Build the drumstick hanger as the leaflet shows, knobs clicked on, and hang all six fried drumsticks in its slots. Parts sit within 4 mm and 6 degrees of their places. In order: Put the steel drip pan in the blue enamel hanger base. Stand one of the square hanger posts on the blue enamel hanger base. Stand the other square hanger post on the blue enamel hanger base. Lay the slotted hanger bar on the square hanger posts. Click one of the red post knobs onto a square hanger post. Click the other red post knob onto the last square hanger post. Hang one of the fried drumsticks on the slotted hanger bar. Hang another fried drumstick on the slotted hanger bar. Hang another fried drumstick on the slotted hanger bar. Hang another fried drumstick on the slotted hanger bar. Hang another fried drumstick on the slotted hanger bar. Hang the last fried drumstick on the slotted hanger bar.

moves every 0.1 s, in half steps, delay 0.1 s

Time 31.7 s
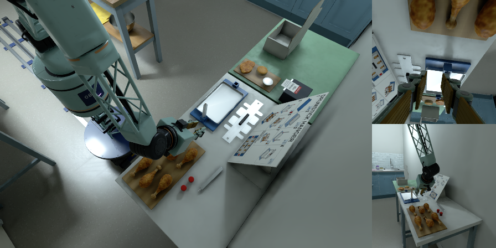C562 R513703353548570552427500568033e436538350

R511514395500504500500
R515520394499506498500
R518522395
R518526397498506499500
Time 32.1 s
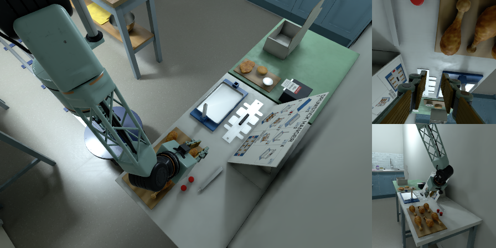C562 R516706330549570552428499570033e434547339

R519530401498506499500
R520532411497508497500
R522534423
R520534440497506497500
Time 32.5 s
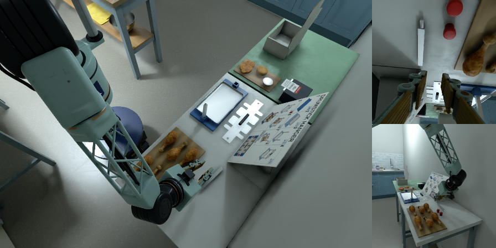C562 R520712310550570551430499571033e434559328

R518536455
R512532478
R510526493
R506514500
